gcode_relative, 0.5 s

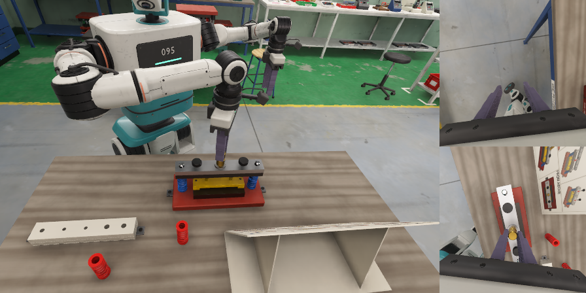R 462 -35 184, 0 0 -100, 56 -83 0, 24. L 270 420 179, 0 0 -100, 81 -58 0, 60. Base. Camera 805 -397 643, -53 54 -66, 67 74 7

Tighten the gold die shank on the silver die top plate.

T1 G91 G1 X-0.2 Y-0.6 Z-0.2 A0.0 B0.0 C-56.7 S16.0
